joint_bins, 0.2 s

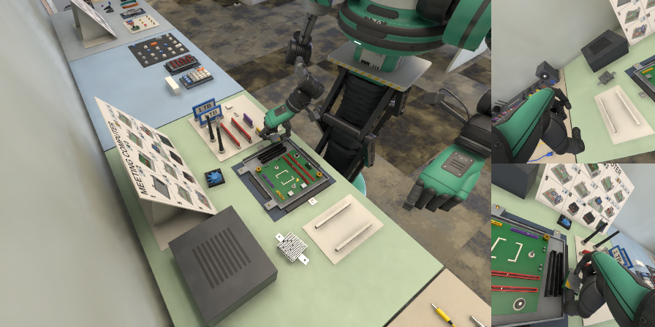R joints 2 16 -41 118 -24 -99 72, 367 -105 42, 0 -1 -100, 82 -57 1, 20, tips 17 22 107, 17 70 108, 6 45 64, -10 42 57, -22 41 52. L joints -6 57 12 129 49 -79 26, 414 329 214, 1 0 -100, -100 2 -1, 24, tips 17 -20 107, 16 -74 108, 6 -44 74, -10 -40 66, -21 -39 59. Torso joints 382. Base. Camera 846 295 703, -39 -47 -79, -72 69 -5

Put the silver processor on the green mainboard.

147 116 120 109 135 139 112 13 128 128 128 128 128 128 128 128 128 128 128 128 128 128 128 128 128 128 128 128 128 128 65 128 128 128 128 128 128 128 128 128 128 128 128 128 128 128 128 128 128 128
